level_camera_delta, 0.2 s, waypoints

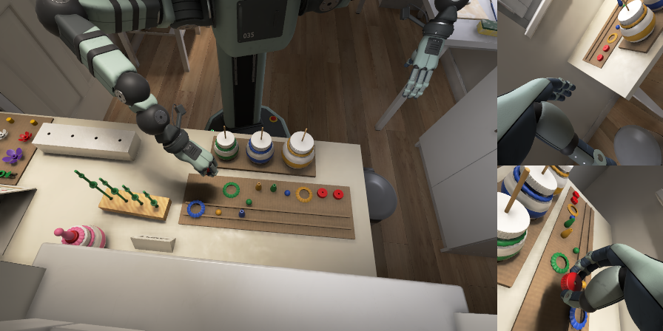R -107 633 322, 1 100 -2, 90 -2 -44, 23, tips 13 20 104, 20 55 105, 6 56 105, -9 35 47. L 455 517 551, 0 100 0, 28 0 96, 81, tips 12 21 97, 18 -100 98, 4 -100 99, -10 -101 95. Base. Camera 1478, 2 88 47, 100 -2 0

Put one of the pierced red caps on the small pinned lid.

R517458533500468500486t501512497i499493498m500495499r500500499 L500500500t500501499i500500499m500500500r500500500 B500500499
